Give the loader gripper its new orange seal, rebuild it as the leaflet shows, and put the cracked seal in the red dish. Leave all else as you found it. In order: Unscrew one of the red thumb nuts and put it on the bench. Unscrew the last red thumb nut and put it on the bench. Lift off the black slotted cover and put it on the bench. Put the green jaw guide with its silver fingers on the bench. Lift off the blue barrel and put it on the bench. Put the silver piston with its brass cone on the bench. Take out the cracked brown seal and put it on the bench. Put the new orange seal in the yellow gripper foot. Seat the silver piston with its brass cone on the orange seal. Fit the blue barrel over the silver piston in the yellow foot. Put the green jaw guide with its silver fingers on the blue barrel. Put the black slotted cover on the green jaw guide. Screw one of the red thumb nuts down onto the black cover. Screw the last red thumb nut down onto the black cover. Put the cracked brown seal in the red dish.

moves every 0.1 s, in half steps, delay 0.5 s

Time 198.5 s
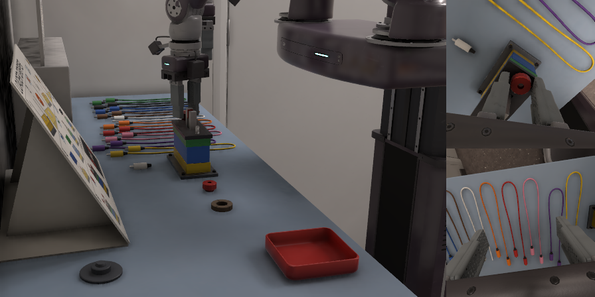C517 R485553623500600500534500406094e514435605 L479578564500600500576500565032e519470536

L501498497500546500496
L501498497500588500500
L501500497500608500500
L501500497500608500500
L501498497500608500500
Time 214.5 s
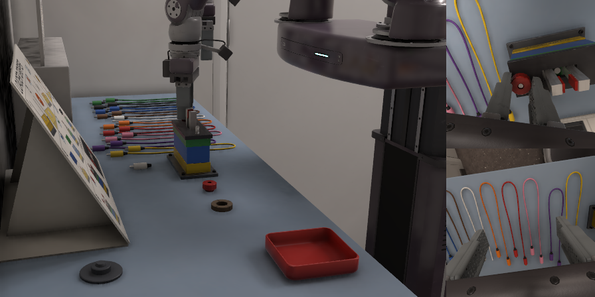C517 R485553623500600500534500406094e514435605 L479578564500600500479500402026e519471536

L502500499500594500500
L502498499500574500500
L501498497500556500500
L501498497499538498500
L501498497500522500500
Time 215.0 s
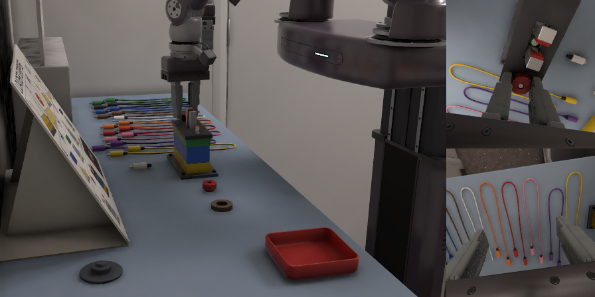C517 R485553623500600500534500406094e514435605 L479579564500600500405500468026e519471536

L501498497500508500500
hold
hold
L501498497500500500510
L501498497500500500507
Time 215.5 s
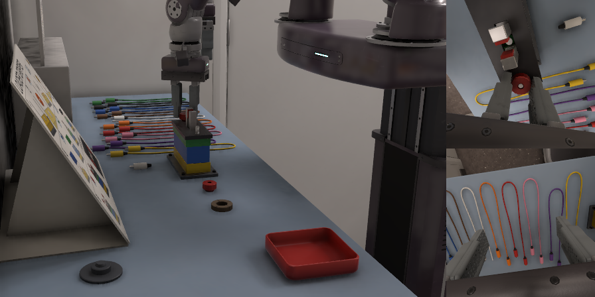C517 R485553623500600500534500406094e514435605 L479579564500600500402500522026e519470536

hold
hold
L503488501
L503468501
L505454488500492500500
L511450469500480500500
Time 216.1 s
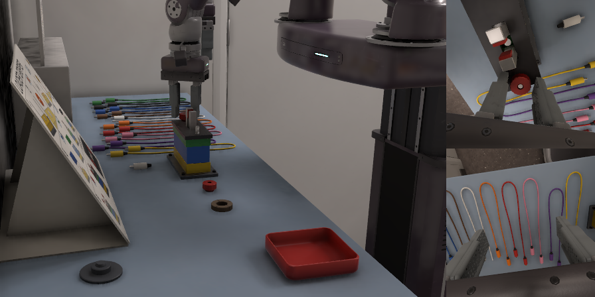C517 R485553623500600500534500406094e514435605 L479579564500600500403500523033e519470536

Re496500502 L519462445500460500504e520460465
L526482421500440500500
L530502406500428500504
L531516400499426498500
L531526400499426498503
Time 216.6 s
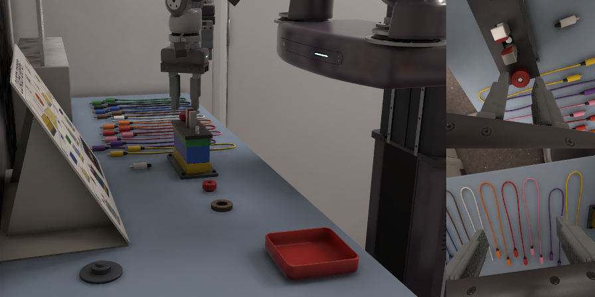C517 R485553623500600500534500406094e514435605 L479573564500600500402500521033e520466535

L532530402497426499500
L530530403497426499503
L531530405500424500500
L526542421500438500500
L517564450497466499500
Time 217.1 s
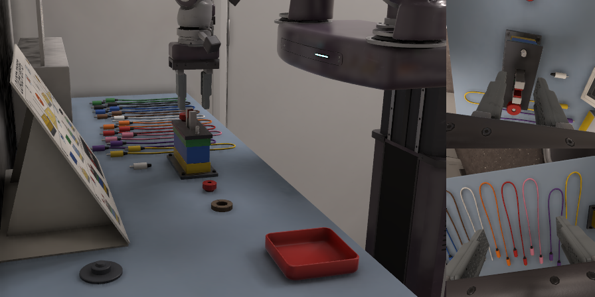C517 R485553623500600500534500406094e514435605 L485570543500600501405500468039e524457523

L509570477497486499500
L503560494
L504538498
L504516498
hold
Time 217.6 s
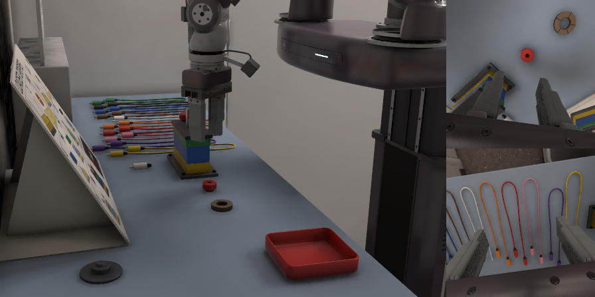C517 R485553623500600500534500406094e514435605 L493579519500600501445501417045e522458511

hold
hold
L502514499
L502528499
L502532499
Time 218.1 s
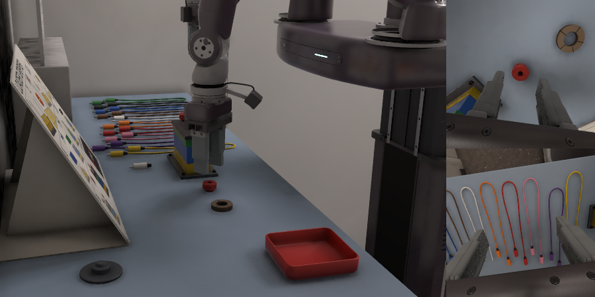C517 R484553623500600500534500406094e514435605 L493592516500600500450500413045e516468511

L502530499
L504524498
L502516499
L504508500
hold
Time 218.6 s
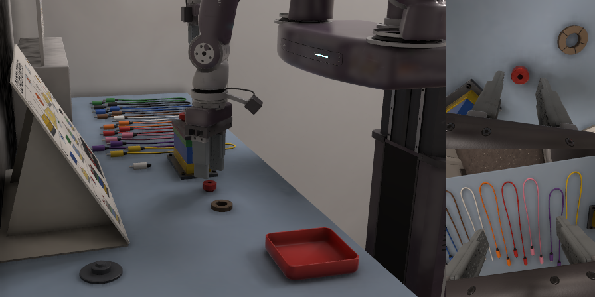C517 R485553623500600500534500406094e514435605 L494595516500600500450500413045e515471511

L502498499
L502498499500500500478
hold
hold
hold
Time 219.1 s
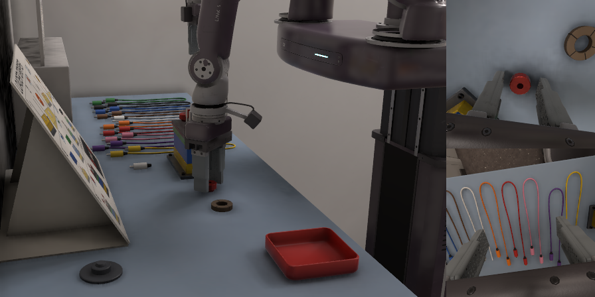C517 R485553623500600500534500406094e514435605 L494601516500600500450500413045e513476512

hold
L502498499500500500496
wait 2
L501480502501498502500
L501458506501492502500
L496440518500468500500
L492430531499440498500
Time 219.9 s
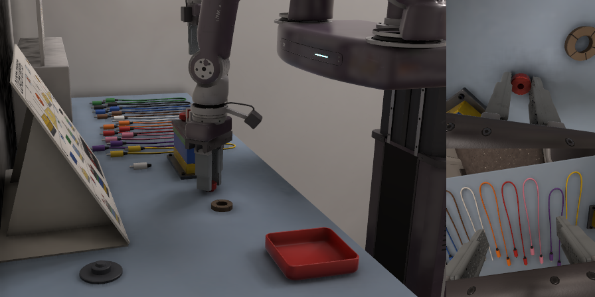C517 R485553623500600500534500406094e514435605 L494601516500600500450500413027e513476512

L489428540499428498500
L489428544500426500500
L489428544502426499500
L488430542502426499500
L490442541500426500500
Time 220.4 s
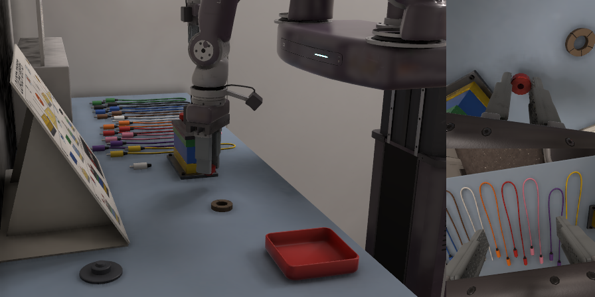C517 R485553623500600500534500406094e514435605 L492591519499600500466500406027e516469512

L489458540500428500500
L489476535502440499500
L492494527502456499500
L498512513500476500500
L502524504
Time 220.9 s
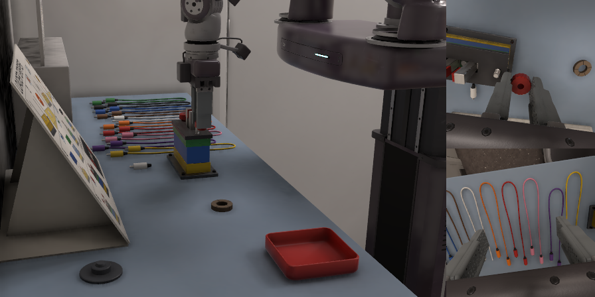C517 R485553623500600500534500406094e514435605 L489572531499600500533500406027e523456517

L502524499501498502500
L502518499
L502516499
L502516499
L502514499
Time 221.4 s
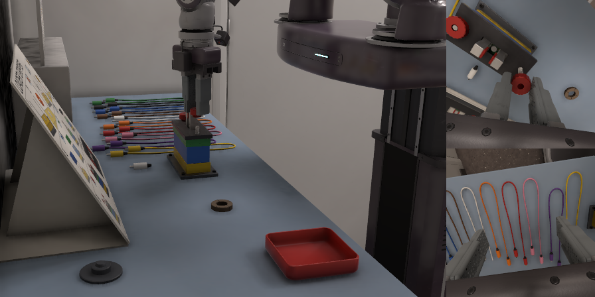C517 R485553623500600500534500406094e514435605 L487570538501600499569499427027e524456521

L502514499
L504508498
hold
hold
L502500499500546500500
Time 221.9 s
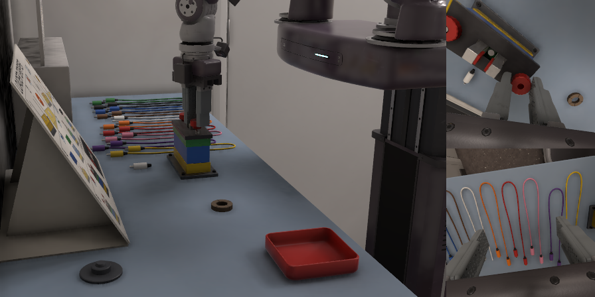C517 R485553623500600500534500406094e514435605 L487576538500600500569500428027e522460522

L502500499500592500500
L502500499500608500500
L502500499500610500500
L502500499500608500500
L502500499500608500500
L502500499500608500500
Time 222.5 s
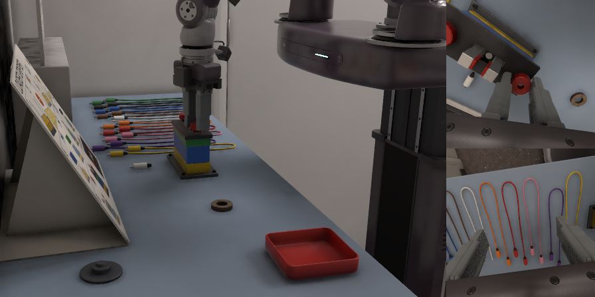C517 R485553623500600500534500406094e514435605 L487577538500600500559500419027e521461522

L502500499500608500500
L502500499500608500500
L502500499499608498500
L504500498499608498500
L504500498500608500500
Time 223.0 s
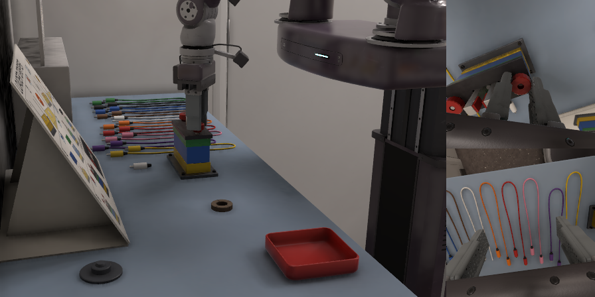C517 R485553623500600500534500406094e514435605 L487577538500600500462500407027e521461522

L504500498502608499500
L503500496502608499500
L503500496500608500500
L503500496498608501500
L503500496500608500500
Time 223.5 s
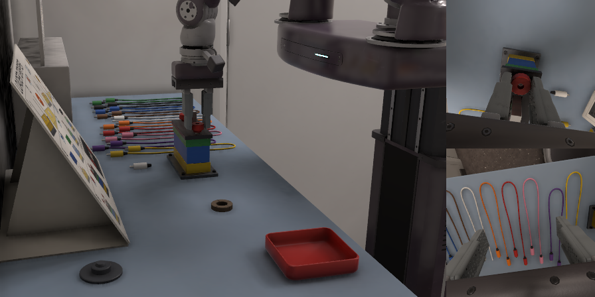C517 R485553623500600500534500406094e514435605 L487577538500600500401500484027e521461522

L501500497500608500500
L501500497500608500500
L501500497500600500500
L501500497500562500500
hold
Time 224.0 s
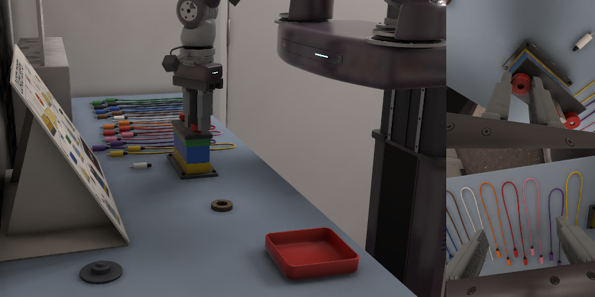C517 R485553623500600500534500406094e514435605 L487577538500600500435500576027e521461522

hold
L501500497500500500500
hold
hold
L501500497500500500510
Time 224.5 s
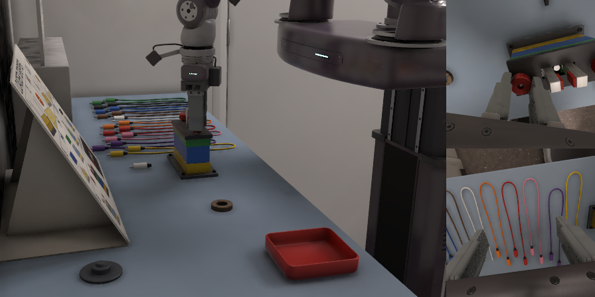C517 R485553623500600500534500406094e514435605 L487577538500600500517500599027e521461522

L501500497500500500505
L502500499500492500500
L503498501498454501500
L503498501498414501500
L503498501501394502500
L502498499501390502500
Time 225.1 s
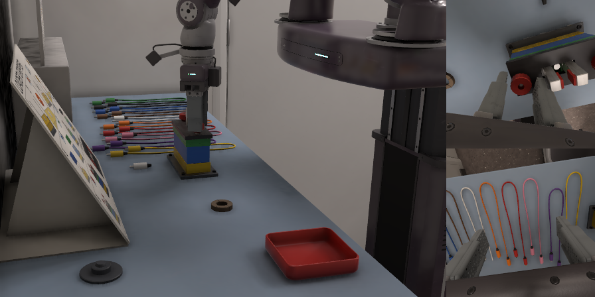C517 R485553623500600500534500406094e514435605 L487578538500600500518500598035e521461522

L502498499500390500500
L502498499500390500500
L502498499500390500500
L502500499500390500500
L502500499500392500500
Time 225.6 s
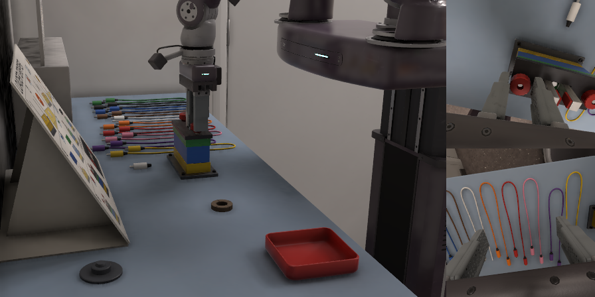C517 R485553623500600500534500406094e514435605 L487578538500600500456500590032e521461522

L502498499500392500500
L501498497500390500500
L501498497500390500500
L502498499500390500500
L502498499500390500500
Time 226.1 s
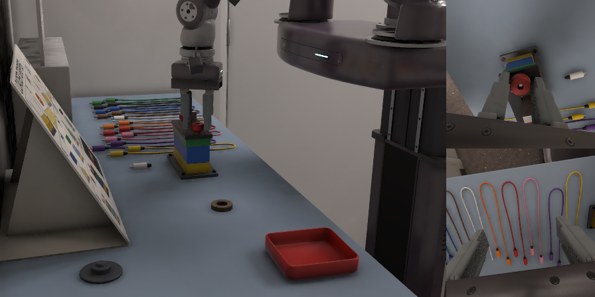C517 R485553623500600500534500406094e514435605 L487578538500600500400500508032e521461522

L504498498500390500500
L503498496500390500500
L503498496500390500500
L502498499500392500500
L502498499498390501500
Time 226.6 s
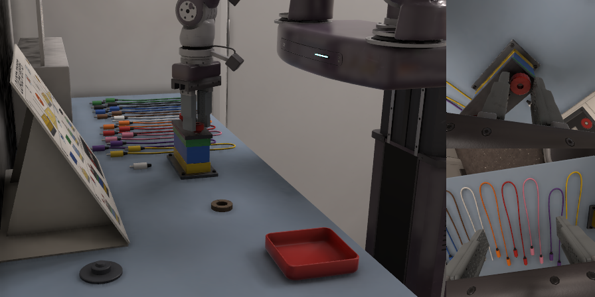C517 R485553623500600500534500406094e514435605 L486578538500600500442500419032e521461522

L504500498498390501500
L504498498501392502500
L504498498501392502500
L504498498500390500500
L504498498500390500500
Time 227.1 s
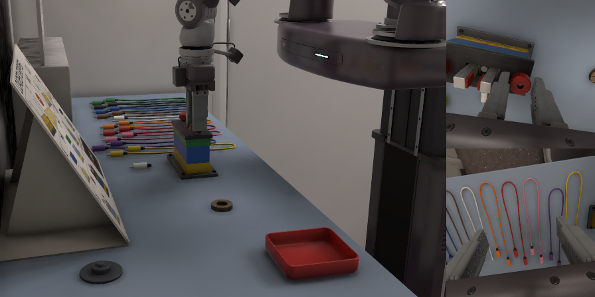C517 R485553623500600500534500406094e514435605 L486577538500600500540500408032e521461522

L502498499501390502500
L502498499499390503500
L504498498498390501500
L504498500500398500500
L502500499500438500500
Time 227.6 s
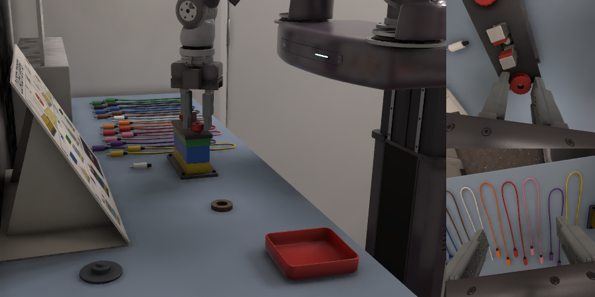C517 R485553623500600500534500406094e514435605 L487577538501600500599499487032e521461522

L502500499
L502498499
L502498499501500502492
hold
hold
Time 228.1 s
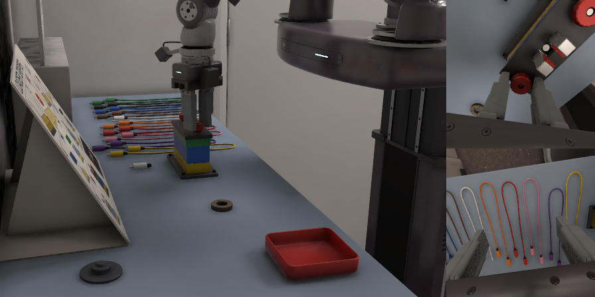C517 R485553623500600500534500406094e514435605 L487577538500600500567500575032e521461522

hold
L503498496500508500496
L503498496500546500500
L501498497500586500500
L501498497500606500500
L501498497500610500500
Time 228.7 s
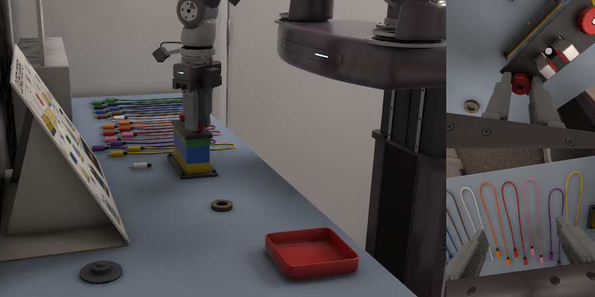C517 R485553623500600500534500406094e514435605 L487577538500600500563500577027e521461522

L501498497500612500500
L501498497500610500500
L501498497499610498500
L501498497500612500500
L501498497500612500500
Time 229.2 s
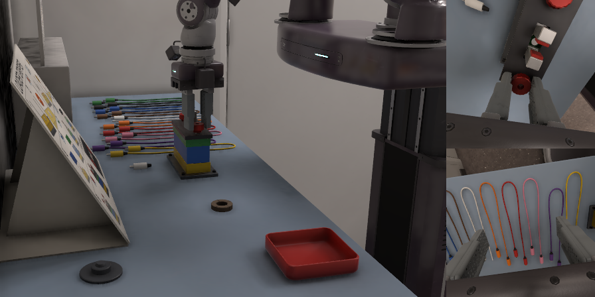C517 R485553623500600500534500406094e514435605 L487577538500600500594500535027e521461522

L501498497500612500500
L501498497500610500500
L501498497500610500500
L502498499500612500500
L502498499500612500500
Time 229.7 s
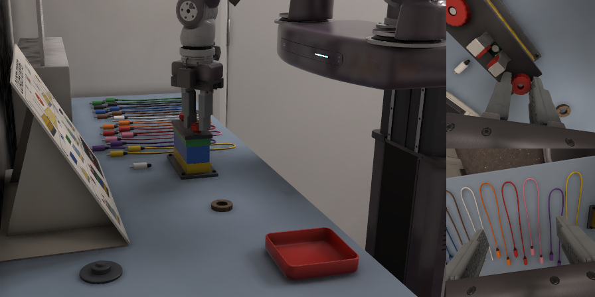C517 R485553623500600500534500406094e514435605 L487577538500600500578500437027e521461522

L502498499500610500500
L502498499500608500500
L502498499500608500500
L502498499500608500500
L502498499500608500500
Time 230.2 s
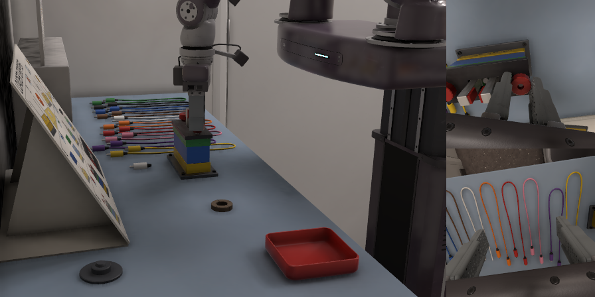C517 R485553623500600500534500406094e514435605 L487578538500600500485500401027e521461522

L502498499500610500500
L502498499500612500500
L502498499500610500500
L502498499500608500500
L504498498500608500500
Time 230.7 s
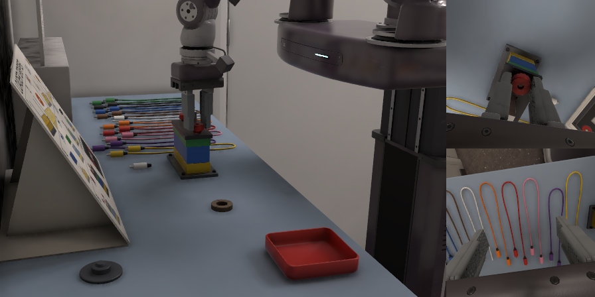C517 R485553623500600500534500406094e514435605 L487578538500600500408500462027e521461522

L504498498500610500500
L504498498500610500500
L504498498500608500500
L504498498500602500500
L504498498500564500500
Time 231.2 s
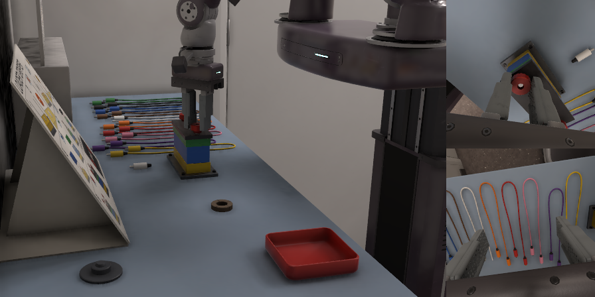C517 R485553623500600500534500406094e514435605 L487578538500600500420500560027e521461522

hold
hold
hold
hold
hold
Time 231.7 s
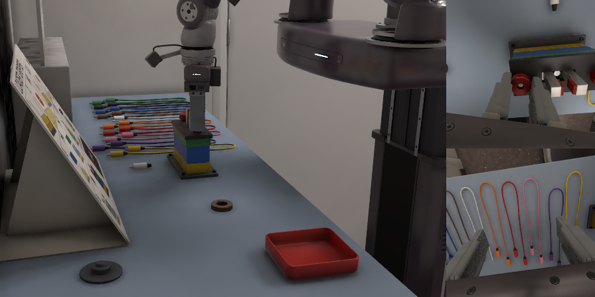C517 R485553623500600500534500406094e514435605 L487578538500600500509500600027e521461522

hold
hold
L504498498500500500510
L504498498500500500505
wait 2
L502498499500476500500
L502498499500432500500
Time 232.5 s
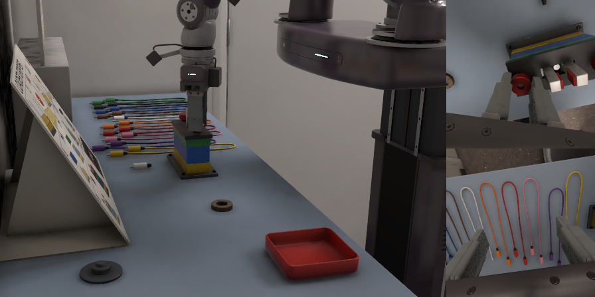C517 R485553623500600500534500406094e514435605 L487578538500600500518500598032e521461522

L502500499500402500500
L503500501500392500500
L503498501500390500500
L502498499498392501500
L502498499498392501500
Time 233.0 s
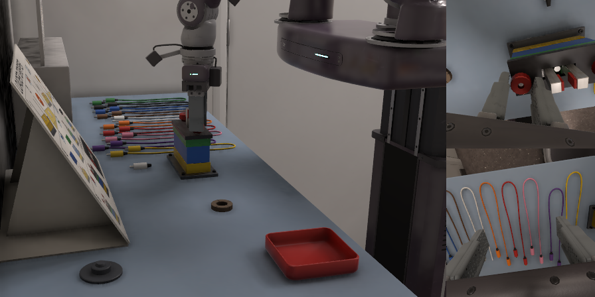C517 R485553623500600500534500406094e514435605 L487578538500600500504500600032e521460522

L502498499500390500500
L501498497500392500500
L501498497500392500500
L502498499500390500500
L502498499500392500500
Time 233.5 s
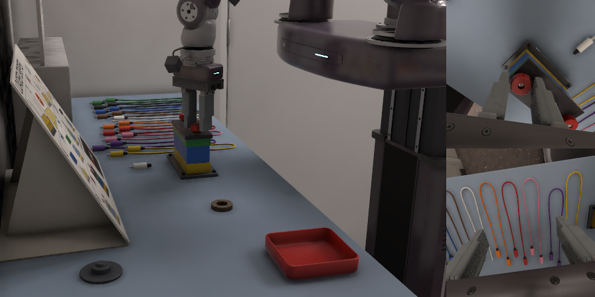C517 R485553623500600500534500406094e514435605 L487578538500600500417500556032e521461522

L502500499500390500500
L502500499498390501500
L501498497498392501500
L501498497501392502500
L503498496501390502500
